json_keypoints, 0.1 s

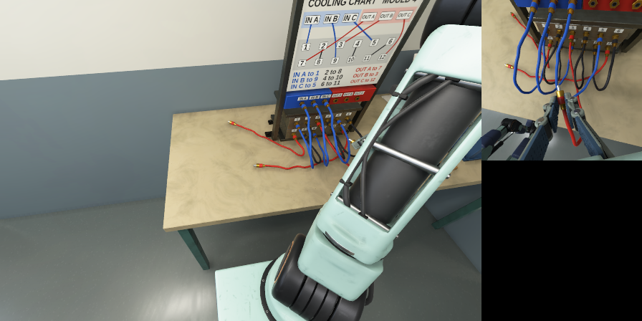R 395 -347 214, 38 17 -91, 42 -91 0, 15. Base. Head -9 50. Camera -5 123 690, 63 -10 -77, -16 -99 0
{"arm": {"points": [349.6, -367.7, 323.6, 387.3, -331.0, 214.4, 401.9, -362.8, 214.4]}, "base": [0.0, 0.0, 0.000], "head": [-0.162, 0.881]}

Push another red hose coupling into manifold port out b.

{"arm": {"points": [374.0, -404.0, 311.9, 418.0, -380.2, 202.3, 424.1, -399.3, 202.5]}}
